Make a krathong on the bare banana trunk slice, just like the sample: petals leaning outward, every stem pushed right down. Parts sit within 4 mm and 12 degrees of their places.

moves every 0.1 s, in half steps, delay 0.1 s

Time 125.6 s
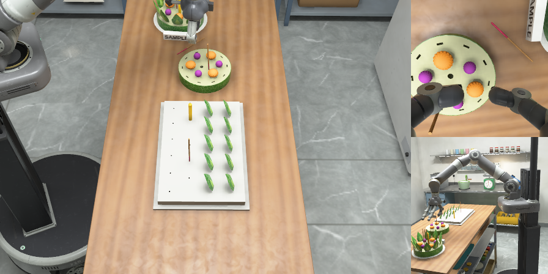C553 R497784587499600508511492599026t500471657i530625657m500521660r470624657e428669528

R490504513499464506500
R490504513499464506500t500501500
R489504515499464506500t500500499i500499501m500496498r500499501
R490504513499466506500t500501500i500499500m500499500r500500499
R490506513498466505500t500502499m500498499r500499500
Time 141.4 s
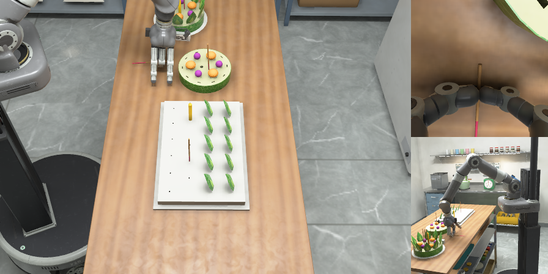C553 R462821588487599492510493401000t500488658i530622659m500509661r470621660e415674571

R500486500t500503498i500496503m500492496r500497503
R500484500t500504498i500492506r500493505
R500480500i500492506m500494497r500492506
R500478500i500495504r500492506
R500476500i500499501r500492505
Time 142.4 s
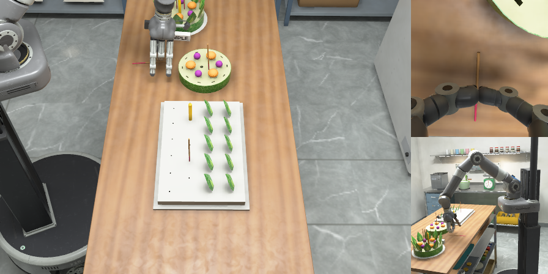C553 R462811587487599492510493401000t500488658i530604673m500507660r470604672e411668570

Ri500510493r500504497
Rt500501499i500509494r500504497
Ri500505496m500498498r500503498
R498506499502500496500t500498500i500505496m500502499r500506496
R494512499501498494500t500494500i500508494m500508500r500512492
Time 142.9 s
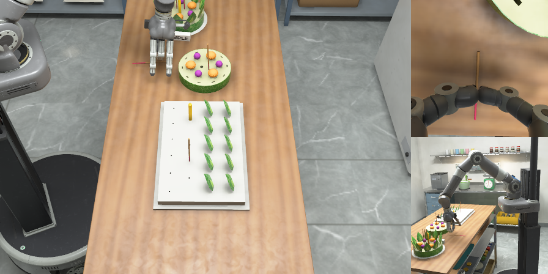C553 R463812587487599492510493401000t500487658i530613667m500507660r470609669e411668570

R490516498502498490500t500491500i500511491m500511500r500514490
R490516498505500485500m500510500r500512491
R488516497505500485500m500506500
R490516498501500487500t500498500i500502498
R494518499501500494500t500501500m500500501
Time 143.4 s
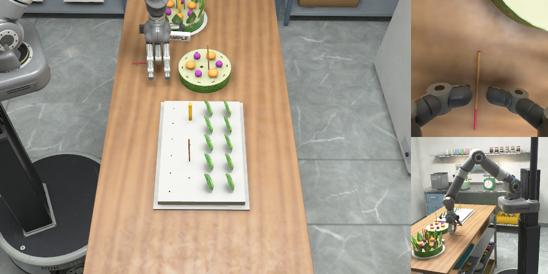C553 R460816587498600495510495401016t500479658i530624658m500519660r470624658e408666571

R498518499t500501500m500499500
R501518498501500498500
R500516500
R499512502
R500508500
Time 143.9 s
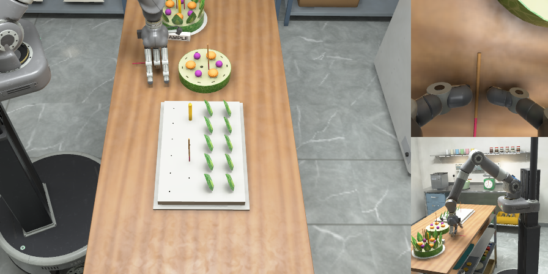C553 R460821587501600495510495401015t500479657i530625657m500518660r470623658e409668572

R501504498
hold
Rt500503501m500496500
Rt500504501m500495500
Rm500495500
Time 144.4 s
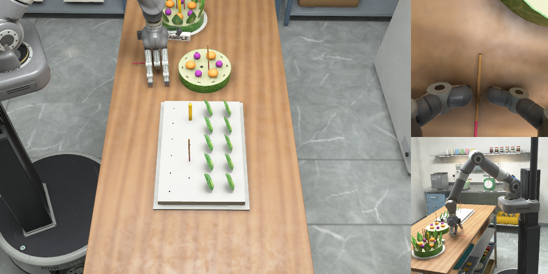C553 R460821587501600495510495401012t500481657i530625657m500517660r470623658e410669572

Rt500504500m500495500
Rt500503500m500495500
Rt500503500m500495500
Rt500504500m500495500
hold
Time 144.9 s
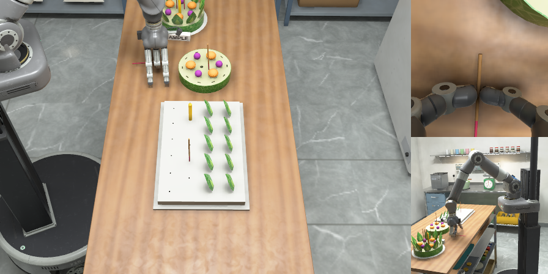C553 R460821587501600495510495401000t500485658i530625657m500509660r470623658e410669572

Rt500504500
R500496500t500501500
R500490500i500499501m500497498r500501499
R500486500t500502498i500493506m500494496r500497503
R500486500t500503498m500493496r500492506
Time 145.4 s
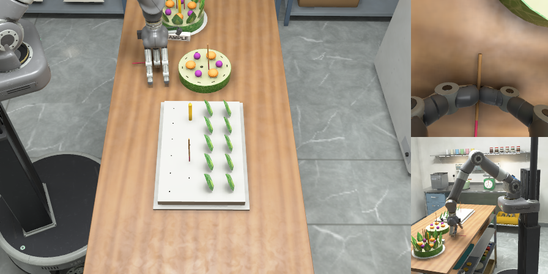C553 R460820587501600495510495401000t500487658i530624657m500508660r470623659e409667572

R500484500i500492506r500490508
R500482500i500492506r500492506
R500480500i500492506r500492505
R500480500i500492505r500492505
R500482500i500492505r500492505
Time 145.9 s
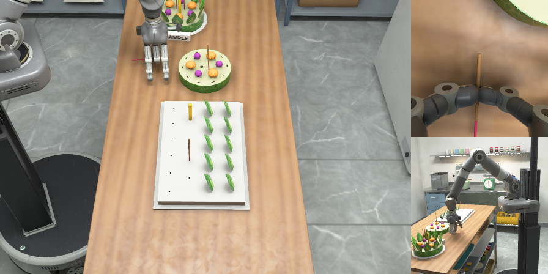C553 R460815587501600495510495401000t500487658i530612667m500507660r470610668e406664570

R500486500i500492505r500492505
Ri500492505r500492504
Ri500492504
Rr500496502
Ri500496502r500495502
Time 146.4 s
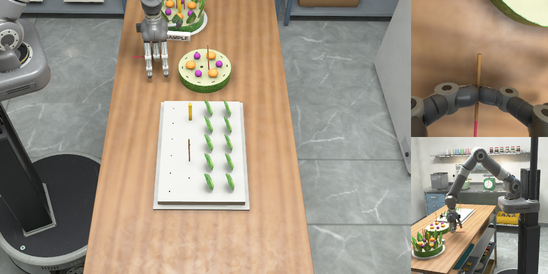C553 R460813587501600495510495401000t500487658i530599674m500507660r470599674e406663570

R500498500i500496502
R503490497501500498500
R509478495501498492500
R519464491503490479500
R529454489505482469500
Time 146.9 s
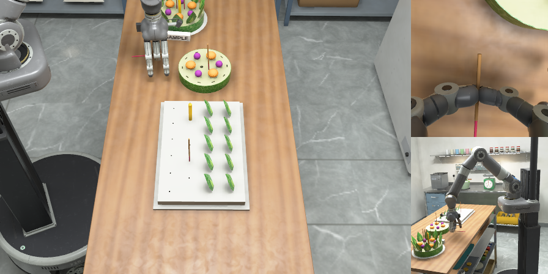C553 R462810586506600496512495401000t500487658i530595676m500507660r470594676e402659568

R535452485508474464500
R541456483511466461500
R541458481514466460500
R545458479516470459500
R548458480520482456500
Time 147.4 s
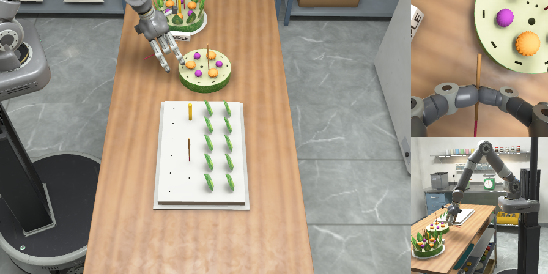C553 R473797582539591512537497407000t500487658i530595677m500507660r470594676e398649554

R551458479521494453500e510492458
R548460482521506454500e506504496
R543466487519518458500
R540474489515532463500
R535480490510540467500
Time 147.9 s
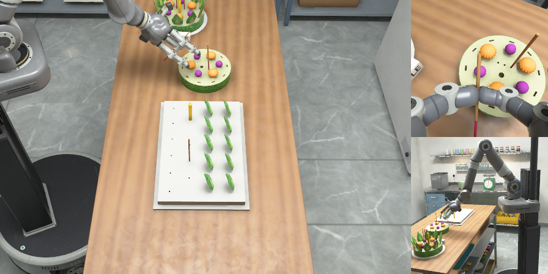C553 R486786578572565523533498406000t500487658i530595677m500507660r470594676e399650554

R529484493507542470500
R526488496503542473500
R524490495501544474500
R526490496499546473500e483550591
R525490498498546475500e480558592
